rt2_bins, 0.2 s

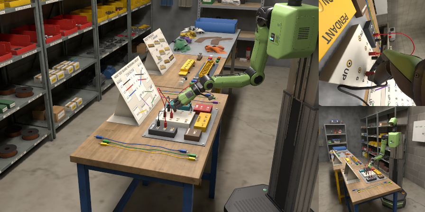R 523 -256 861, 43 -55 -72, 80 59 2, 0, tips 14 37 124, 16 59 125, 6 45 62, -10 43 56. Base. Camera 1140 1506 1676, -26 -88 -40, -96 28 1

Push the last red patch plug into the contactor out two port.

0 126 128 125 128 129 128 255 128 128 128 128 128 128 128 128 128 128 128 128 128 128 128
